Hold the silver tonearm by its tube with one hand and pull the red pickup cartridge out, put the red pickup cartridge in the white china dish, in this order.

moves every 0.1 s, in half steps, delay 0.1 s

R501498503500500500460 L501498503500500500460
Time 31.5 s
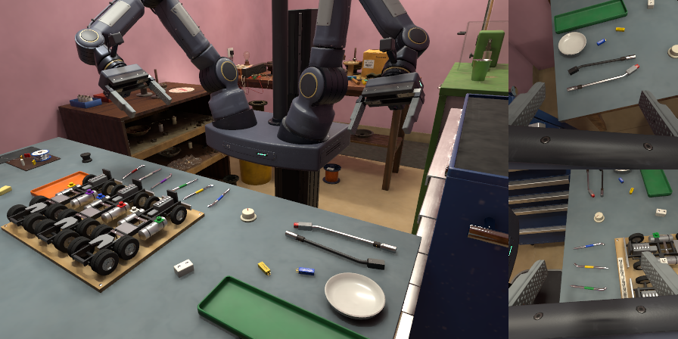C525 R433549450569561461449503414110e420475536 L561556412456564437432522570110e556462494

R513506495499498502460 L496500498501504498460
R534516485498496504460 L489504491503512495460
R557528471497494507500 L481508485503522488500
R575536462496492509460 L474512479505528485460
R582540456497492512460 L471512476506530483460
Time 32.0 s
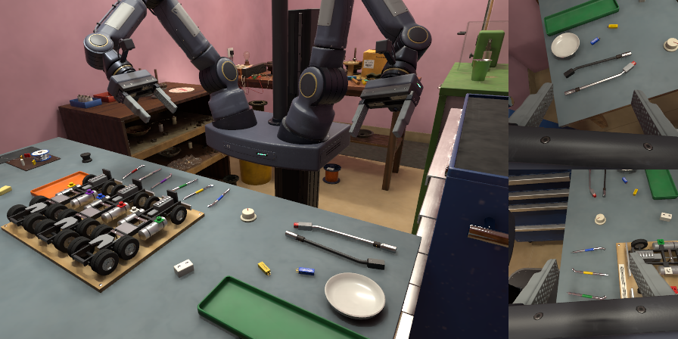C525 R442553446568562462452499412076e420476533 L558557410454568443442525577085e558462492

R584542455497492512462 L470512475508532484460
R584542455495490511500 L473514477508532484473
R582544456495490511500 L473516477506532483500
R584544455494490513500 L471516478507532481500
R584542455494492513500 L472516479507532481500
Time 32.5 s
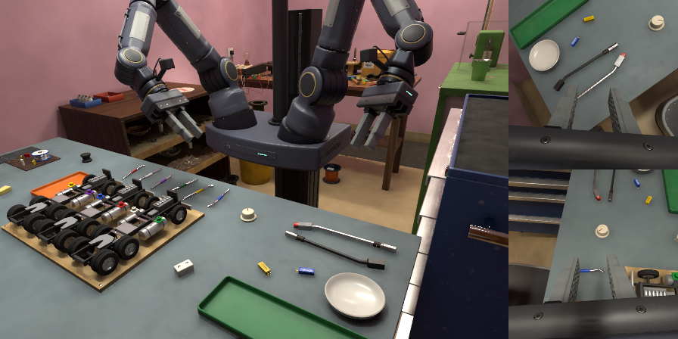C525 R463565433565568466460492409032e422479519 L550561403451579462470526592036e565463484

R584542455494492513500 L473516477506532483500
R583542454497492512500 L475518478506532483500
R584544455497490512500 L472518479508534484500
R584544455495490511500 L474520479508532484500
R582542456495492511500 L476520480506532483500
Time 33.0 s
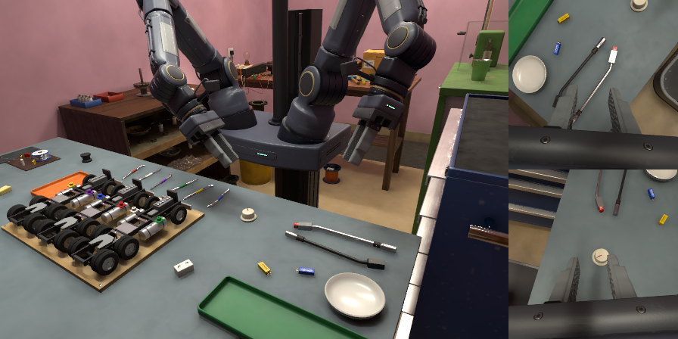C525 R486576421560574469470485406032e432485501 L543566396456588482503522598036e571467472

R582540456495492511500 L476520480506532483500
R573536461495492511500 L477518483506528483500
R559530468496494509500 L483514485504524486500
R537518482497496505500 L488508492502516492500
R516508494
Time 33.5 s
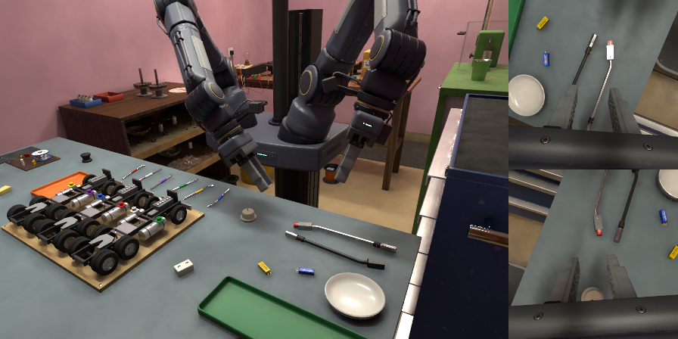C525 R504586410555578471478480405032e448492486 L538571391466594496530515594036e574472458

R502500501
hold
hold
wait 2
R500496504 L500496504
hold
